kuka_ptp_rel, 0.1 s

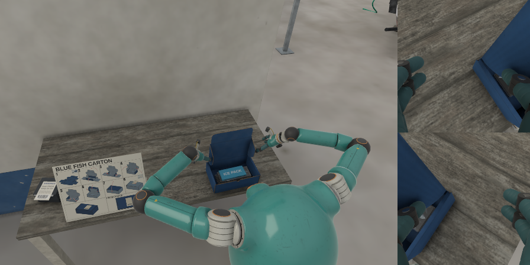R joints 58 80 -50 120 66 -52 120, 512 -237 167, 54 30 -79, 50 -87 1, 98, tips 0 -58 145, 12 57 147, -12 57 147. L joints 66 62 -52 112 64 -59 115, 542 129 170, 49 -39 -78, -63 -77 -1, 98, tips 0 58 145, 12 -57 146, -12 -57 147. Torso joints 473. Base. Camera -324 462 1236, 68 -26 -69, -34 -94 2

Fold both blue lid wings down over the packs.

R: PTP_REL {A1 0.02, A2 -0.13, A3 -0.01, A4 0.04, A5 -0.15, A6 -0.11, A7 0.14}
R: GRIP(101.8)
L: PTP_REL {A1 0.08, A2 -0.09, A3 -0.04, A4 -0.02, A5 0.03, A6 -0.04, A7 -0.15}
L: GRIP(102.1)
